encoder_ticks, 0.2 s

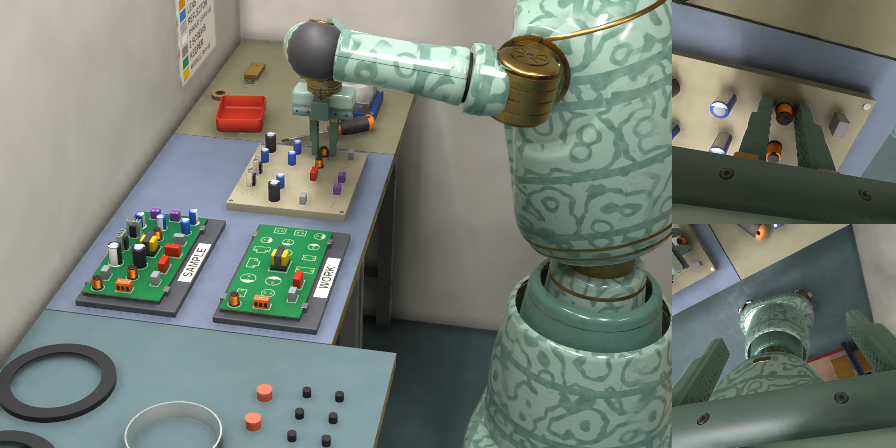R joints 145 36 -89 113 -94 123 -142, 402 -129 301, 0 0 -100, 0 -100 0, 110. L joints 116 20 -112 98 120 -83 21, 521 66 16, 0 0 -100, -98 -21 0, 22. Torso joints 179. Base. Camera -228 1787 953, 33 -80 -51, -92 -39 1
3692,2462,1039,3337,973,3445,431,110,3364,2273,773,3159,3416,1102,2291,22,179,0,0,2048

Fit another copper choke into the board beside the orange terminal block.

3692,2462,1039,3337,973,3445,431,110,3364,2274,772,3160,3416,1102,2292,0,179,0,0,2048
